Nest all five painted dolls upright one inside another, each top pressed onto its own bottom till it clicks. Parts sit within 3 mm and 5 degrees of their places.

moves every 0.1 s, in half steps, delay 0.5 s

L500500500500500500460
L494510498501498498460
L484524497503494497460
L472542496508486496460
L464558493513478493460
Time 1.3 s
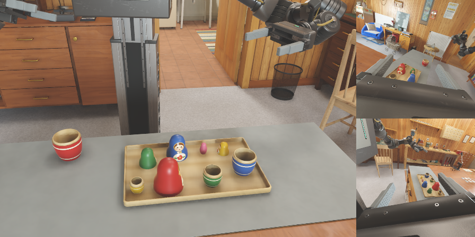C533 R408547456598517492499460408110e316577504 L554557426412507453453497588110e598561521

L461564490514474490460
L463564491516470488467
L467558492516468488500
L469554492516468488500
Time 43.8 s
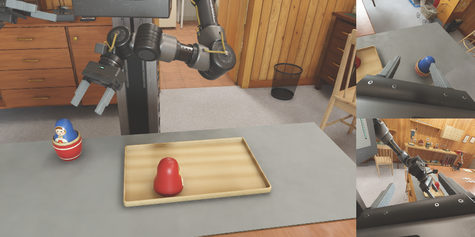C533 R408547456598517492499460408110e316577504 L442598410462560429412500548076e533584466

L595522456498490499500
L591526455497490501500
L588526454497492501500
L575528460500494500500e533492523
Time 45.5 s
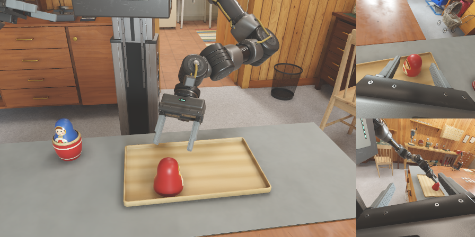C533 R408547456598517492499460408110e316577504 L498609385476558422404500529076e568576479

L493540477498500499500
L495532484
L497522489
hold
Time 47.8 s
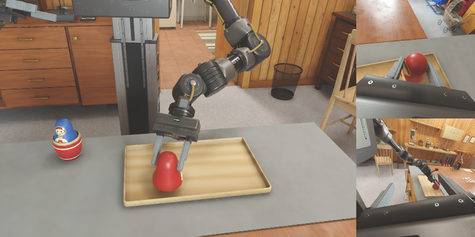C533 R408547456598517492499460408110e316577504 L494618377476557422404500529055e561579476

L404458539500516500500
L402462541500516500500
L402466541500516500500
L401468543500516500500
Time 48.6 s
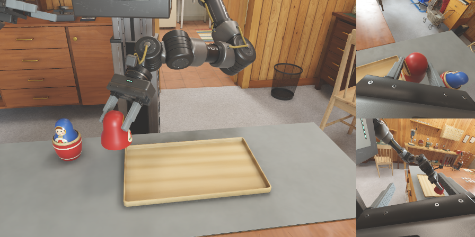C533 R408547456598517492499460408110e316577503 L459598392463557427411500545055e545579466

L427496532502508501500
L449504522
L471510512
L487508507
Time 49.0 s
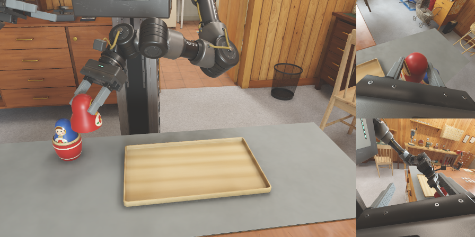C533 R408547456598517492499460408110e316577503 L438591400455557431416500555055e530579460

hold
L502500501
hold
hold
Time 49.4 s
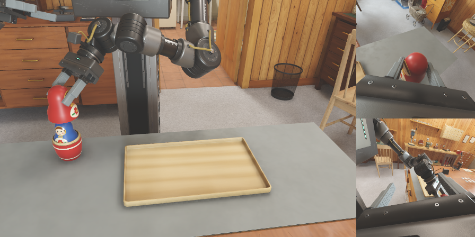C533 R407547456598517492499460408110e316577503 L423590407452558434419500559055e518580459

L500518500
L500538500
L503552499
L503556499
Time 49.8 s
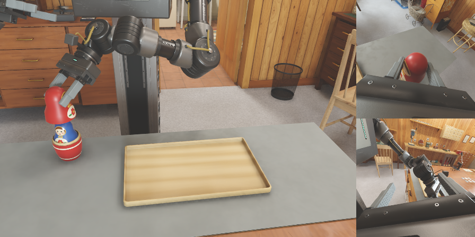C533 R408547456598517492499460408110e316577503 L421591407451558434420500559055e518580459

L502552501e519504506
L501544503e512506508
L499532502e507504504
L500526500e506502502
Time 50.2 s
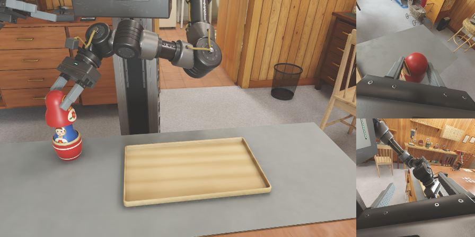C533 R408547456598517492499460408110e316577503 L421596407452558434419500559055e521579458

L500520500e503502503
L502518501
L502518501500502500500
hold
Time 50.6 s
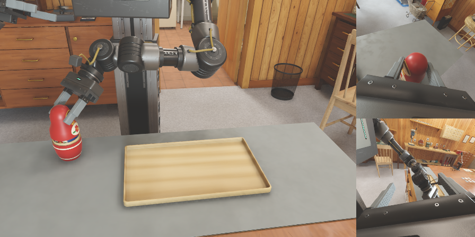C533 R408547456598517492499460408110e316577503 L422605407451558434420500559055e524580459

hold
L500510500
L500504500
L500498500
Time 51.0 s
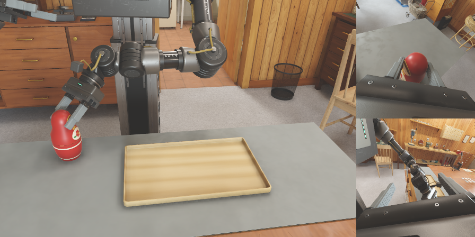C533 R408547457598517492499460408110e316576504 L422608407451557434420500559055e524580459

L500492500
hold
hold
hold
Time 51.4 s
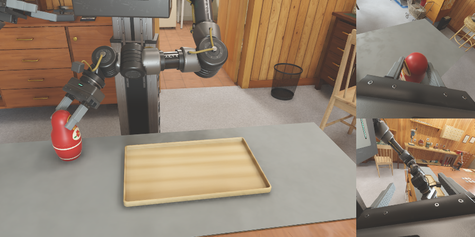C533 R408547457598517492499460408110e316577504 L422609407450556434420500560055e525579459

hold
L500502500
L500506500500500500531
hold
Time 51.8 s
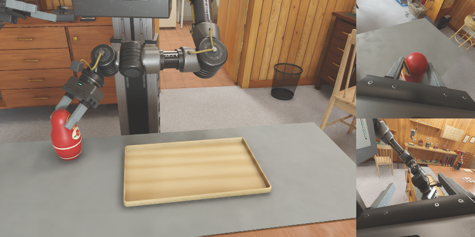C533 R408547456598517492499460408110e316577504 L422608407451557435420500560055e524580459

hold
hold
hold
hold
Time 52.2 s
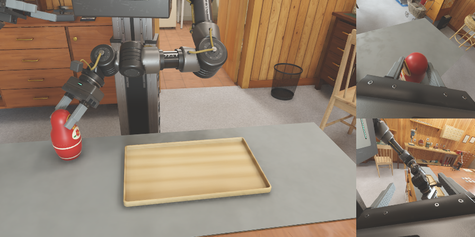C533 R408547456598517492499460408110e316577504 L422608407451557435420500560055e524579459

L501498503
L506488508
L510474514
L518454522
